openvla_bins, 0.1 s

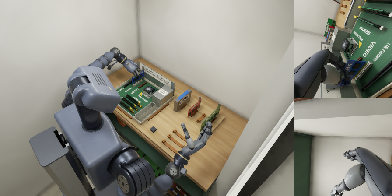R 216 119 917, -3 -100 1, 100 -3 8, 96, tips 15 -12 123, 21 106 124, 4 106 125, -13 107 122, -28 104 102. L -73 -165 1516, 43 39 81, -64 -49 58, 0, tips 15 -42 123, 24 -52 124, 6 -52 125, -11 -43 56, -22 -42 51. Base. Camera 1088, -2 -69 -72

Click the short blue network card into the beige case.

128 128 128 128 128 128 255 128 128 128 128 128 128 128 128 128 128 128 128 128 128 128 128 129 130 128 128 128 0 128 128 128 128 128 128 128 128 128 128 128 128 128 128 128 128 128 128
